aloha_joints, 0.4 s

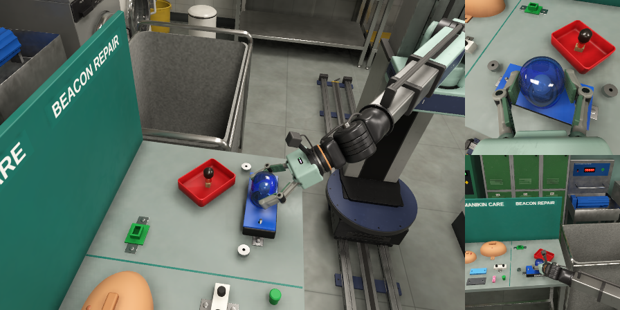R joints 34 89 120 120 -45 -45 -125, 695 -576 64, 29 -80 -52, -94 -34 0, 65. Torso joints 563. Camera 1228 -602 651, -73 -6 -68, -13 99 6
[0.597, 1.556, 0.120, 0.120, -0.779, -0.793, -2.178, 0.68, 0.563]

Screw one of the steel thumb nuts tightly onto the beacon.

[0.592, 1.561, 0.117, 0.117, -0.779, -0.799, -2.178, 0.81, 0.563]
